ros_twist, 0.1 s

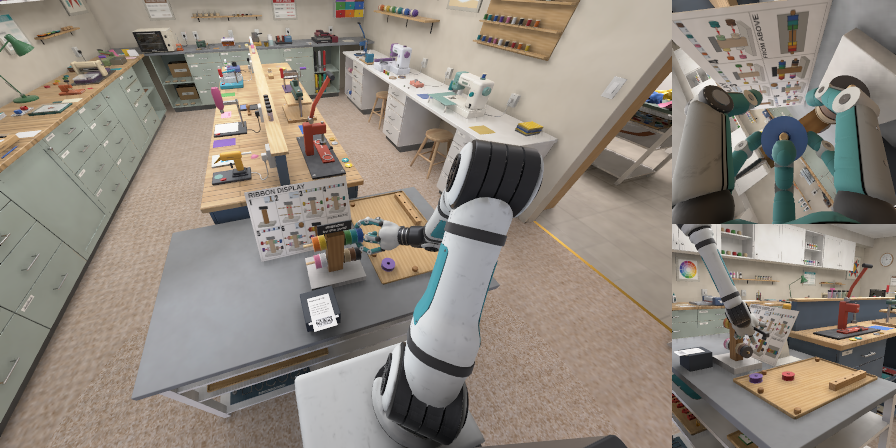R 558 -90 194, 63 67 -40, -76 63 -14, 57, tips 0 -53 147, 50 -17 147, 21 29 148, 13 -17 94, -33 -10 148. Base. Camera 20 163 844, 67 -20 -71, -28 -96 0

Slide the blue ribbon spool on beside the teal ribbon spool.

twist: {linear: {x: 0.000, y: 0.000, z: 0.000}, angular: {x: 0.00, y: 0.00, z: 0.00}}
gripper: {position: 0.057}
thumb: {thumb_x: 0.000, thumb_y: 0.000, thumb_z: 0.000}
index: {index_x: 0.000, index_y: 0.000, index_z: 0.000}
middle: {middle_x: 0.082, middle_y: 0.078, middle_z: 0.021}
ring: {ring_x: 0.000, ring_y: 0.000, ring_z: 0.000}
little: {little_x: -0.105, little_y: -0.050, little_z: 0.021}
cmd_vel: {linear: {x: 0.000, y: 0.000}, angular: {z: 0.00}}
